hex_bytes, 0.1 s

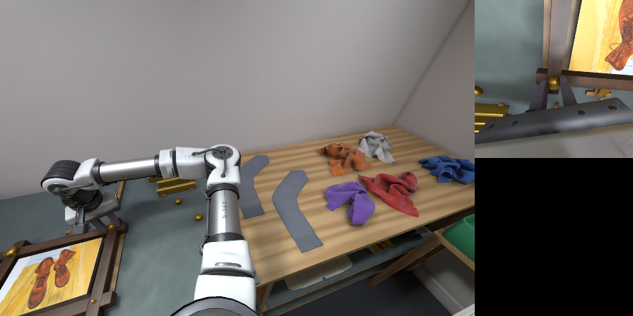R -401 518 296, -3 100 4, -81 0 -58, 24. Base. Camera 1427, 0 64 77, 100 0 0

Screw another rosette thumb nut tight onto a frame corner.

8067FA80281180D8D7A25800800800
